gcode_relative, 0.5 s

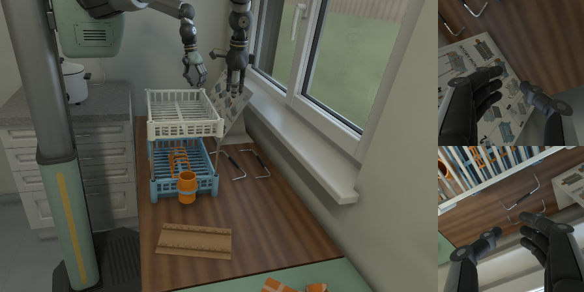R 480 -182 367, 5 6 -100, 52 85 8, 26, tips 0 -23 145, 23 21 146, 0 21 147, -23 21 147. L 501 231 266, 14 -18 -97, -66 72 -23, 26, tips 0 23 145, 23 -21 146, 0 -21 147, -23 -21 147. Base. Camera -17 -1038 689, 41 77 -49, 90 -43 8

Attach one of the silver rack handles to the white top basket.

T1 G91 G1 X2.1 Y-0.2 Z-0.9 A0.0 B0.1 C0.0 S26.2
T2 G91 G1 X1.9 Y-0.2 Z-0.9 A0.0 B0.0 C0.0 S26.3
M100 (base) 0.8 -0.2 0.0
